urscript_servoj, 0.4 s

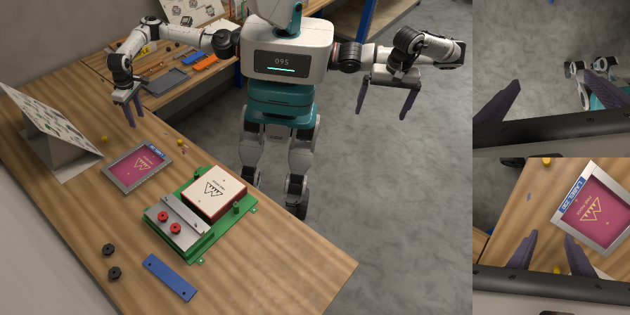R joints 63 99 -57 103 -85 96 101, 327 -540 136, 0 0 -100, 100 -9 0, 54. L joints 157 78 -117 123 123 -115 49, 279 350 289, 0 0 -100, 0 -100 0, 128. Torso joints 375. Base. Camera 1199 97 1026, -64 -17 -75, -23 97 -2
servoj([1.1037, 1.7222, -0.9909, 1.7956, -1.4761, 1.6702, 1.7596]) # right
rq_move(148) # right
servoj([2.7344, 1.3591, -2.0385, 2.1392, 2.1520, -2.0046, 0.8551]) # left
rq_move(0) # left
set_torso([0.375])
set_base([0.000, 0.000, 0.0000])

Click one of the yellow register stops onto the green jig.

servoj([1.0714, 1.5781, -0.9494, 1.2940, -1.6020, 1.6881, 0.9005]) # right
servoj([2.7343, 1.3583, -2.0387, 2.1390, 2.1520, -2.0045, 0.8554]) # left
